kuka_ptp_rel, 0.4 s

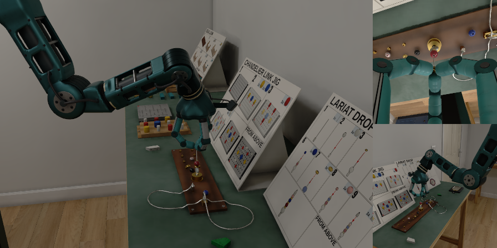R joints 14 16 97 33 -90 128, 504 -41 100, 0 0 -100, -71 -71 0, 6, tips 0 -12 137, 9 5 136, -9 5 137. Torso joints 792. Camera 344 -913 505, 14 92 -35, 99 -16 -2

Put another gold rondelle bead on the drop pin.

PTP_REL {A1 0.13, A2 -0.08, A3 -0.31, A4 0.05, A5 0.27, A6 -0.32}
GRIP(0.0)
SET_thumb({thumb_x 0.0, thumb_y 0.0, thumb_z -1.1})
